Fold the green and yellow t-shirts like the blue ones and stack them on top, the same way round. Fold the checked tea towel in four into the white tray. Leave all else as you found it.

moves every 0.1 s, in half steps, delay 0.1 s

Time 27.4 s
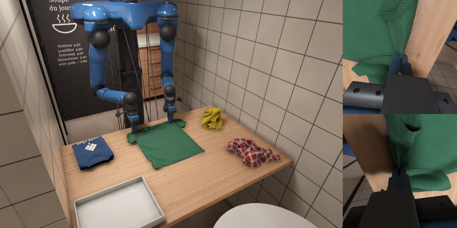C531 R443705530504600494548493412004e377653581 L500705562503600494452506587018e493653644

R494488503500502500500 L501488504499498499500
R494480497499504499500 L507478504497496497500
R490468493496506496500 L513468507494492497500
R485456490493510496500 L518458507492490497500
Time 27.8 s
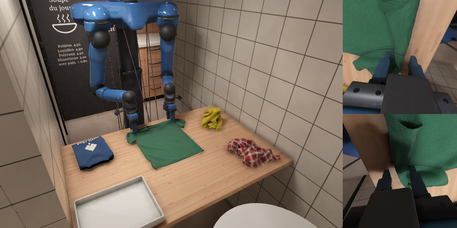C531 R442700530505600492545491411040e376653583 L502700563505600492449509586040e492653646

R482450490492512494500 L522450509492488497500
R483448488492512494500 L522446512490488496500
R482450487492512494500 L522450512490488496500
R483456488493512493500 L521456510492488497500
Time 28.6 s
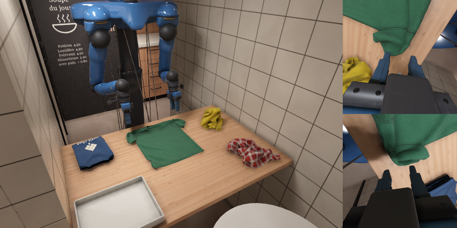C531 R436684526510598482531479407040e374651588 L509684566510598482438520576040e487651651

hold
R500500500
R501500501500500500494 L499500499500500500494
R508502503501498501500 L493504493501502501500
R517508503506496503500 L485508487504506501500
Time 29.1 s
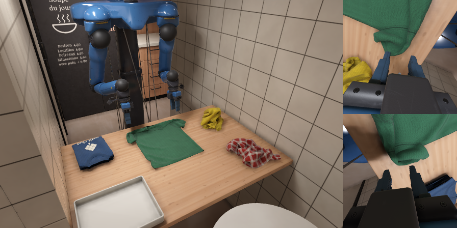C531 R436684526510598482531480407038e374651587 L509684566510598482438520576040e488651650

R531516506508492506500 L475516477508508503500
R544524508510490507500 L467524465511510506500
R551530512513488507500 L461530460514512506500
R554532512513488507500 L457532458515512507500
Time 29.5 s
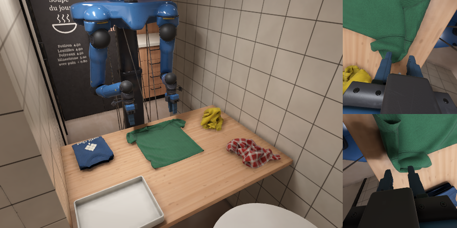C531 R444688528506599489538487408034e380655578 L503688560506599488443513581034e493655641

R551532512513488507500 L457532461513512507500
R545534512513488507500 L461532465511512506500
R534532509510490504500 L472532474510508504500
R523530506506494503500 L483530483507506504500
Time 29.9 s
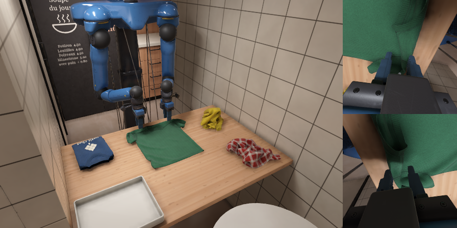C531 R454696530501600498547498411034e388657571 L494696552501600498450502587034e495657629

R511528503 L492528491
R503528503 L496528499
R499526501 L499528501
R499526501 L500526500
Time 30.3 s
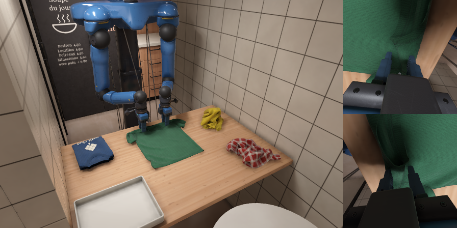C531 R457702531500600500548500412034e388657571 L492702550500600501452499588034e495657628

R500520500 L500520500
R500514500 L501514501
hold
hold
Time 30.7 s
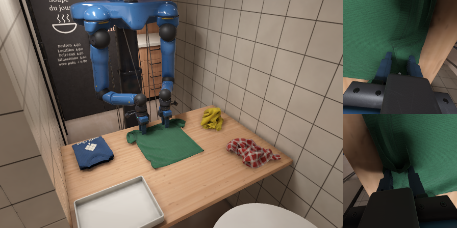C531 R457706531500600500548500412034e388657571 L492706550500600500452500588034e495657629

R500502500 L500502500
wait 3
R499502499500500500494 L501502501500500500494
hold
hold
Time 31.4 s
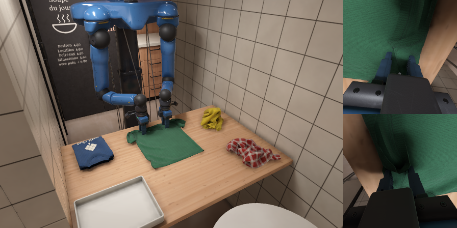C531 R456706531500600500548500412034e388657571 L492706550500600501452499588034e495657629

L500502500499500499494
R500502500500500500494
L501502499500500500494
R501500499500500500494
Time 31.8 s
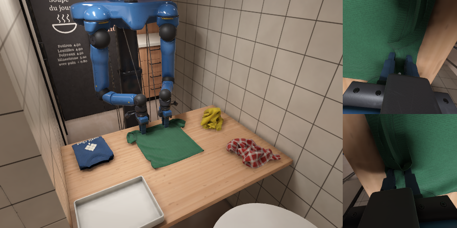C531 R456706531500600500548500412022e388657571 L492706550500600500452500588018e495657629

L501502499500500500494
R501502499500500500494
L500502500499500499496
R499502499499500501496
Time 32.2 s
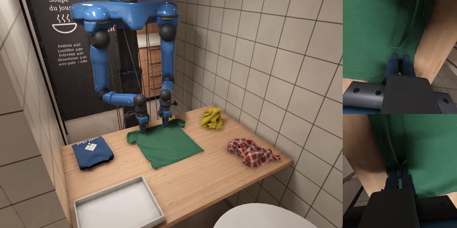C531 R457706531500600501548500412012e388657571 L492706550500600500452499588008e495657629

L501502501500500500497
R500502500500500500497
L501502499
R500502500500500500497
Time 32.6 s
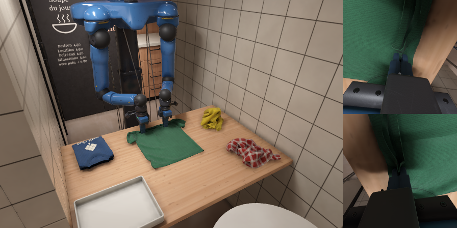C531 R456706531500600500548500412004e388657571 L492706550500600500452500588005e495657629

L500502500500500500497
hold
R499502499500500500504
L503502500500500500504
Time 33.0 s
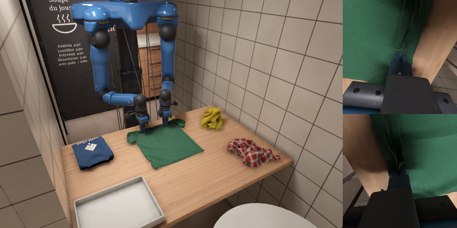C531 R456706531500600500548500412003e388657571 L492706550499600500452500588004e495657629

hold
L500502500
hold
hold
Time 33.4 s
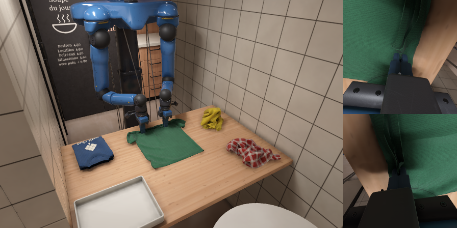C531 R456706531500600500548500412003e388657571 L492706550499600500452500588005e495657629

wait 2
R500496500 L500496503
R499488501 L499488504
R497480506 L496480507
R496474510 L496474510
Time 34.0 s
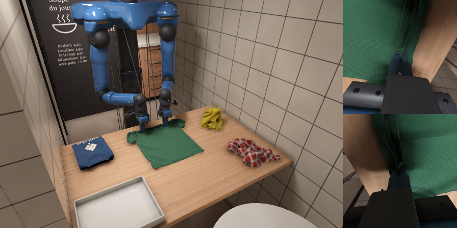C531 R456704531500600500548500412003e388657571 L492704551499600500452500588004e496657630

R494476511 L494478511
R494484511 L493484513
R491492514 L491490517
R490498518 L490496518
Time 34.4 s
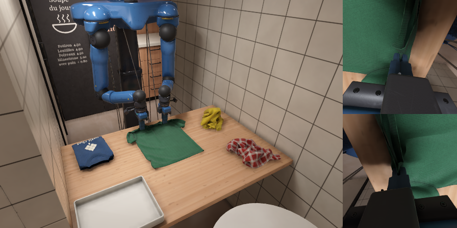C531 R455700534500600500548500412003e386657572 L490700553500600500452500588004e496657632

R488500520 L488502522
R488500522 L487502524
R487502524 L487502524
R485504522 L488502522
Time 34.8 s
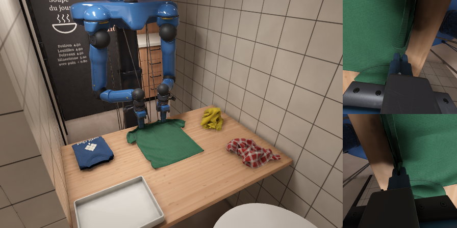C531 R452700538500600500548500412003e381656573 L488700558500600500452500588004e498656637

R488506520 L490506518
R490510518 L491510517
R491514517 L491514517
R491518517 L491518517
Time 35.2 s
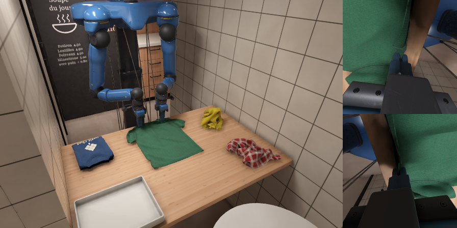C531 R450702543500600500548500412003e377654574 L486702562500600500452500588004e499654641

R494516511 L493516513
R496510507 L496510507
L499506504
R499502501
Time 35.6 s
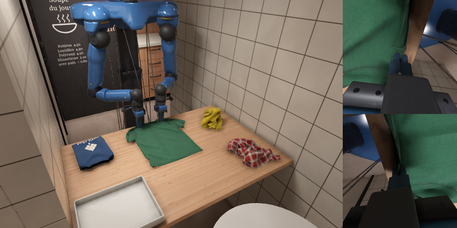C531 R449705545500600500548500412003e375654574 L484705565500600500452500588005e501654643

L500500500
hold
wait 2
R499500504500500500531 L499500504501500499529
R497500506 L497500506
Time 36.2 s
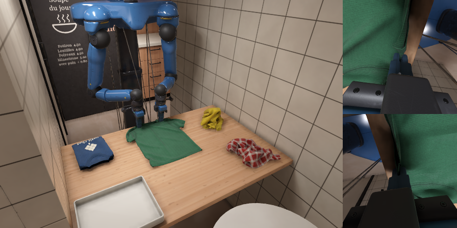C531 R449705545500600500548500412003e374654574 L484705565500600500452500588005e501654643

R496498507 L496498507500500500500
R494496506 L497496506
R493490498500502500500 L504488504500496500500
R490482490499506499497 L515480505499494499500
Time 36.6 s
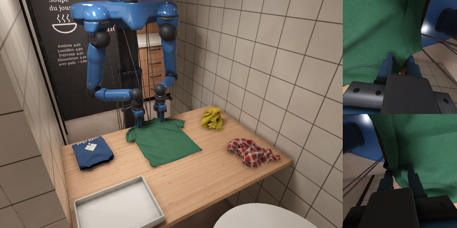C531 R447704546500600500548500412034e373653574 L484704566500600501452500588034e501654644

R485470478499512499500 L528472503497490500500
R478462471496516499500 L538464505497484500500
R472456468496518499500 L545456507496482499500
R470454465496518499500 L548454507497480497500
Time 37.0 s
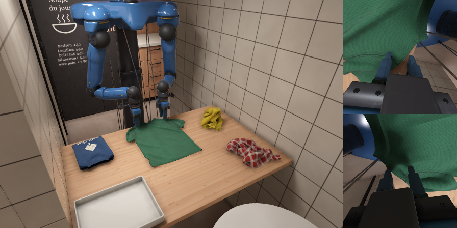C531 R443697541501600498539498408033e372653579 L491697567500600498443501582034e497653647

R471456464496518499500 L545456507497480497500
R475462468499518499500 L541460505497484497500
R482470476499514499500 L532470505497488497500
R489480483497508500500 L521482502499492499500
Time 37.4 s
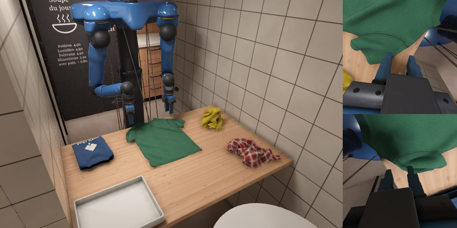C531 R437688534503600497526496404031e376653583 L500688568502600496433504574034e492652647

R495490491499504501503 L510492502500496500500
L503496500
hold
hold
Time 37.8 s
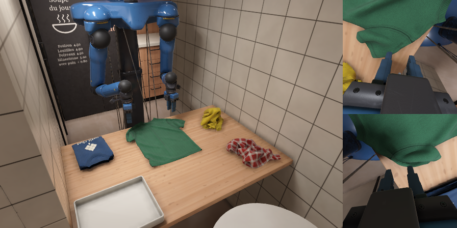C531 R436686533502600496523495403032e376653583 L502686569502600496431505572034e491653647

hold
hold
R512500489497506497500 L504502499500496500500
R526498478494514494500 L510502496500492500500
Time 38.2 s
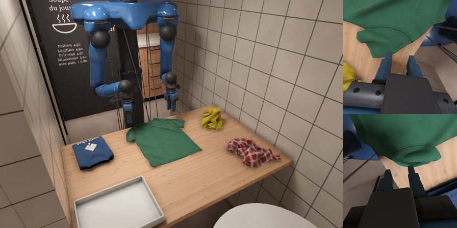C531 R437686532503600495522494403034e377653583 L502686569502600496430505571034e491653646

R542496465492522491497 L516504493500488500500
R553496454490528490500 L520506492500484500500
R560496450489530488500 L521508491499480501500
R565496449489530488500 L524508491499478501500
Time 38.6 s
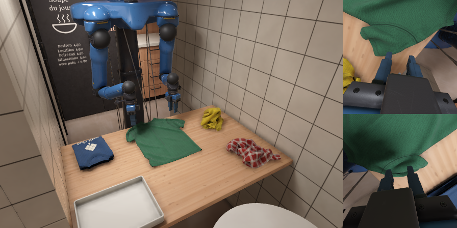C531 R448685523508599486501486401031e384656576 L506688567502600496422504563034e489653644

R567496449492532489500 L529510489500476500500
R572498450492532489500 L531512486500472500500
R576500455495530491500 L534512484499470501500
R581502458497530491500 L536512485499470501500
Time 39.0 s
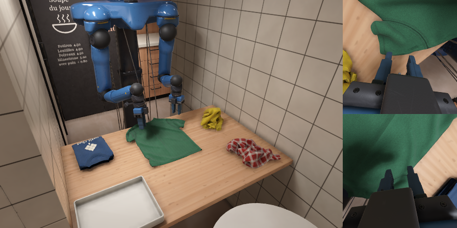C531 R464685512511597479476482405031e396658566 L513690564502600496411504545034e487655639

R588504462499530490500 L533512488499472501500
R593506466502530490500 L529512489500474500500
R594506471502530490500 L524510491500480500500
R592506472500530492500 L520510492500484500500
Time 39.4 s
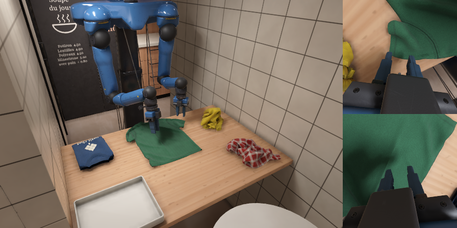C531 R484687504513596476454484413031e412657557 L520693561502600496404503527034e487656634

R594508474500528492500 L513510493499486501500
R595510475502528490500 L510508496499490501500
R597512476502528490500 L506508497
R595512478502526490500 L501508499
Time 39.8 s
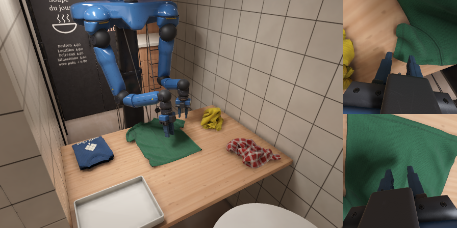C531 R506689498513596474434489425031e429652549 L522695560502600495402503520034e487656632

R595512481503526489500 L500506500
R595514481504526490500 L499504501
R592516481503526492500 L499506501
R591518482502524490500 L500508500
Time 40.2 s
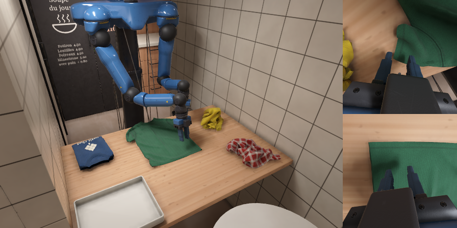C531 R527692493514595474420495440031e446643542 L522696560502600495402503520034e486656633

R578518486502520493500 L500506500
R564518489502516493500 L500506500
R543518492501510496500 L500508500
R523518498500506497500 L499510501
